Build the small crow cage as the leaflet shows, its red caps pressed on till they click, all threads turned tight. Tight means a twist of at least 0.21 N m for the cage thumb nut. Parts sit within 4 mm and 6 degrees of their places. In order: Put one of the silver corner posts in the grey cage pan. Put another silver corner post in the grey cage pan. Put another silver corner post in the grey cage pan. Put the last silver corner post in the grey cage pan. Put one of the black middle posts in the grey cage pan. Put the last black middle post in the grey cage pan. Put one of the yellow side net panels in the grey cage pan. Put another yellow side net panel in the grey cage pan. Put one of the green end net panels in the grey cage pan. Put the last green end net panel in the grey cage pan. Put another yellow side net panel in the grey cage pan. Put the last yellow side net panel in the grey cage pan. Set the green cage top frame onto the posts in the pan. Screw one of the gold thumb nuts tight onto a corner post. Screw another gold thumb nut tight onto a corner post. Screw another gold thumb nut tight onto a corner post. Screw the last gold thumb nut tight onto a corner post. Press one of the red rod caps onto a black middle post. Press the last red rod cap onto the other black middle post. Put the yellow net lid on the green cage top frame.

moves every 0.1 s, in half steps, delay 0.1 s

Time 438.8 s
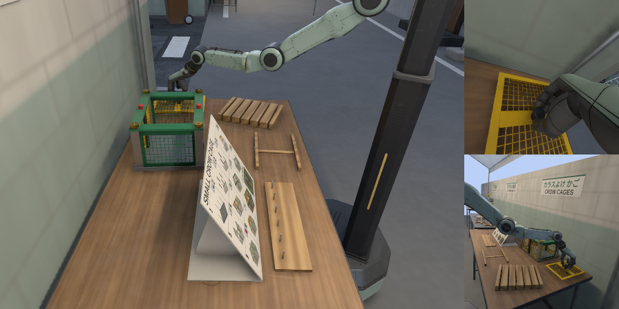C534 R441669633499600500415500552022t519534648i531575650m508574649r487549574e549604589

R501388480500488500500t503528491i497484495m500488495r500501497
R502380472500486500500t504530490r500501497
R502376468498484499500i498483494m499488495r500501497
R502384459499478497500
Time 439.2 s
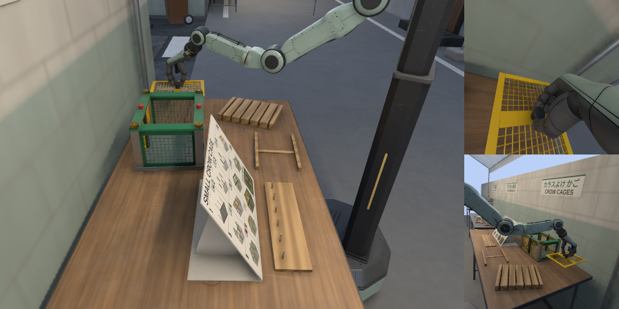C534 R441646628499600500411499546021t519534648i531575650m509574649r487550570e550606588

R502396450501474498500t504529490i497483494r500501498
R504426433499466497500
R505452416498456499500
R506476401498448499500
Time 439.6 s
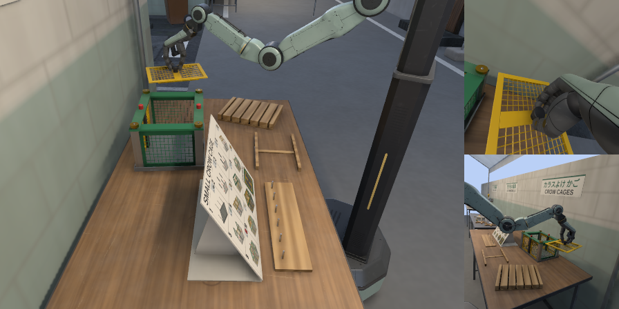C534 R442624617499600500404499527021t519534648i532575650m508573649r487551568e546602587

R507492390500444500500
R507498385500442500500
R507500385499440497500
R507500385498440499500
